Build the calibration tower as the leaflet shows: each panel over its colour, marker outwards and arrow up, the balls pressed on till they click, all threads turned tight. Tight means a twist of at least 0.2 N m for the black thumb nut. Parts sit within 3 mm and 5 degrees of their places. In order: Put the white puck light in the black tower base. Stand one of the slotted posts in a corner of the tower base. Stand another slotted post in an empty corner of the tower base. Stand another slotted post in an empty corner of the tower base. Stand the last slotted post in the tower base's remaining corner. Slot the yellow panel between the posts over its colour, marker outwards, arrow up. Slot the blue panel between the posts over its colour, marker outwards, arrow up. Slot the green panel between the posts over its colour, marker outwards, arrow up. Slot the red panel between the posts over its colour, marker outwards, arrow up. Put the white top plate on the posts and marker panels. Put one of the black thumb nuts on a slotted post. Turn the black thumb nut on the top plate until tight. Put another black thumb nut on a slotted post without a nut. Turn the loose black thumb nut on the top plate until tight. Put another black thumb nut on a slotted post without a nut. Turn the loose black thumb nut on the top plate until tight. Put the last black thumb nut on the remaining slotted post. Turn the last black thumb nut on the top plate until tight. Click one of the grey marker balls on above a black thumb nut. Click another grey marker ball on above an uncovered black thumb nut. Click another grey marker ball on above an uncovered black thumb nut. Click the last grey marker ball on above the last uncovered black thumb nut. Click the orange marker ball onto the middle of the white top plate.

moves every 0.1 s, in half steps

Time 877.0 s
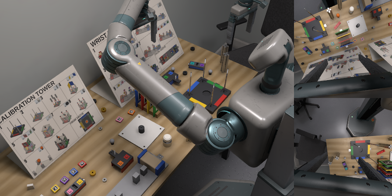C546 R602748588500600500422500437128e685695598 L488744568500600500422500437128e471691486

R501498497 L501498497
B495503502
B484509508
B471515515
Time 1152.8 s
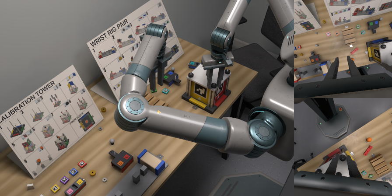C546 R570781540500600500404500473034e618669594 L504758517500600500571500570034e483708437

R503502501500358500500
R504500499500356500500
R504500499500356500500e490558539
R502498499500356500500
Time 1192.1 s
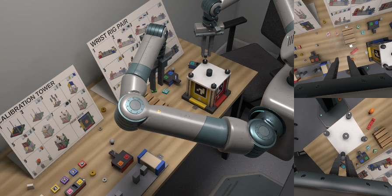C546 R565771584500600500401500490020e642692620 L504758517500600500571500570034e483708436

R503508497
R503512497
R501514497
R501514497
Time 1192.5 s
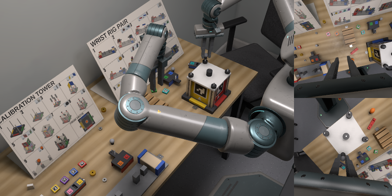C546 R565773584500600500401500490020e642693620 L504758517500600500571500570034e483708437

R502514499
hold
R502504499
hold
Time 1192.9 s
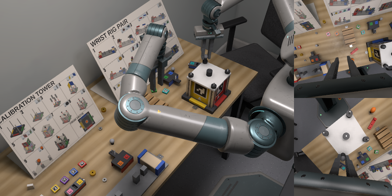C546 R565775584500600500401500490020e641694620 L504758517500600500571500570034e483708437

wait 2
R502504499
R502508499
R502514499e494504500
R502516499
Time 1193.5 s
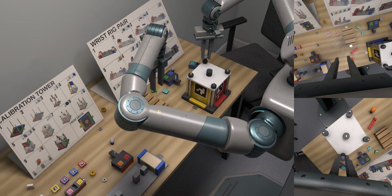C546 R565776584500600500401500490020e641694620 L504758517500600500571500570034e483707437

R502520499
R502522499
hold
hold
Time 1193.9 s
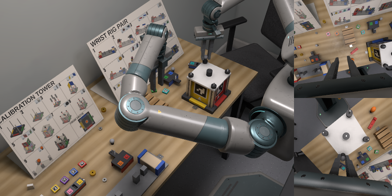C546 R565776584499600501401499490020e641694620 L504758517500600500571500570034e483708437

R502510499
R502500499
R502496499
R502492499
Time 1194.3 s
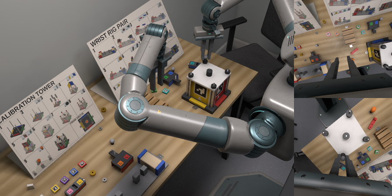C546 R565776584500600500401500490020e641694620 L504758517500600500571500570034e483708437

hold
hold
hold
R501492497500500500512
hold
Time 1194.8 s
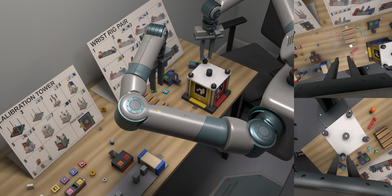C546 R565775584500600500401500490032e641694620 L504758517500600500571500570034e483708436

hold
hold
hold
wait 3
R499476503
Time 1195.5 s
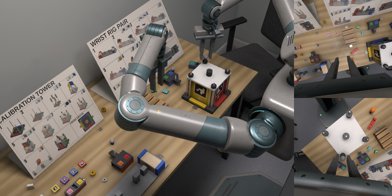C546 R565775584500600500401500490032e641694620 L504758517500600500571500570034e483708437

R488454509
R463442526500498500500
R437448542500498500504e459488484
R416472560500496500500e440502485
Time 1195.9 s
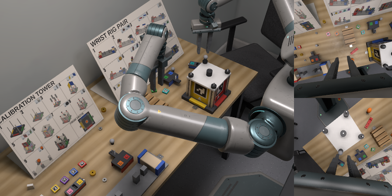C546 R562768587500600500401500489033e639691619 L504758517500600500571500570034e483708437

R406500566e428516488
R408534565e423534492
R415560562503498501500
R425582554503496501500
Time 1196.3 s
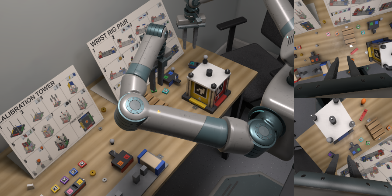C546 R544770599501600499401501488036e627695617 L504758517500600500571500570034e483708437

R431594549503496501503
R438602544501496502500
R444606542e438568497
R453602534
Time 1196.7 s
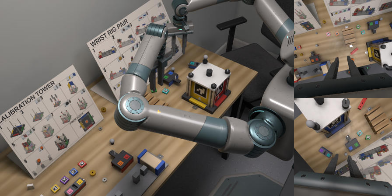C546 R533787607501600499401501486039e617706617 L504758517500600500571500570034e484708436

R464592528503498501500
R478576515
R490560506
R499542503
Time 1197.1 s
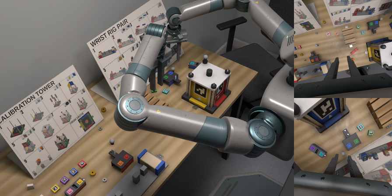C546 R528800610501600500401501485039e611714616 L504758517500600500571500570034e483707436

R502528499
R502516499
R502508499
R502504499
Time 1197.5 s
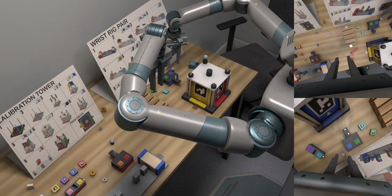C546 R528805611501600500401501485039e611717617 L504758517500600500571500570034e484707436

R502502499
hold
hold
hold
R504516499
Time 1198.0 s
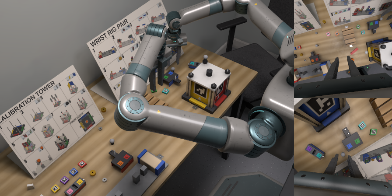C546 R528805611501600500401501485039e611717617 L504758517500600500571500570034e483708436

R505532496499500503500
R505546496e494524502
R504548499
R504540499
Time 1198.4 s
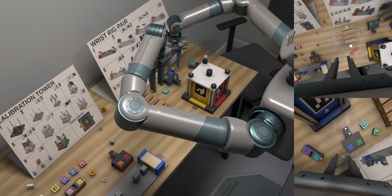C546 R528812610500600500401500485039e610720617 L504758517500600500571500570034e483708436

R502530499
R502518499
hold
R502502499
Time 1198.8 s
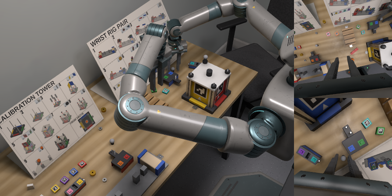C546 R528816610500600500401500485039e610722618 L504758517500600500571500570034e483707436

hold
hold
R502498499500500500461
hold
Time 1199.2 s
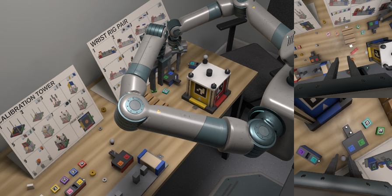C546 R528816610500600500401500485022e610722618 L504758517500600500571500570034e483707436

hold
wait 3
R501470497
R503438497
R509402494
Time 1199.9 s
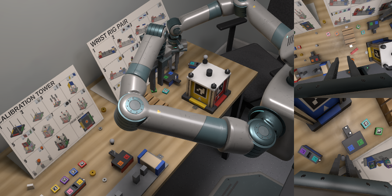C546 R528812610499600500401499485020e611720618 L504758517500600500571500570034e483708436

R515380490e519436494
R526368483500502500500e526426494
R536366472e532424494
R550372463e543426495
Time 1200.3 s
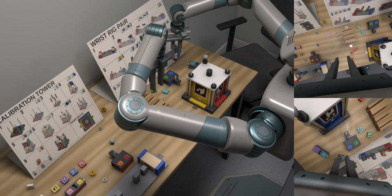C546 R532792608499600500401499485020e616708617 L504758517500600500571500570034e483707436

R562378456499502498500
R575388446
R586400440499502498500
R593412432
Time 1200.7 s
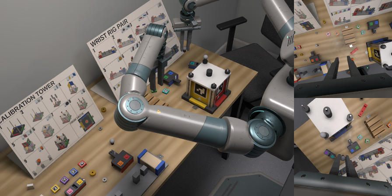C546 R543773600499600500401499486020e627697617 L504758517500600500571500570034e483708436

R598422428499502498500e570450498
R603434424e569454496
R608448420499502498500e572460497
R614466418e571470500
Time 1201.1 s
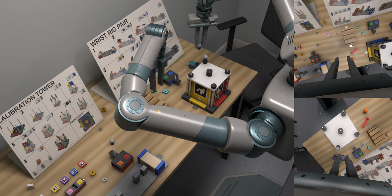C546 R559761587499600501401499487020e640688617 L504758517500600500571500570034e483708436

R616484414e567478501
R617500414497502499500e560486500
R615514415e554492500
R603528424497502497500e542498503
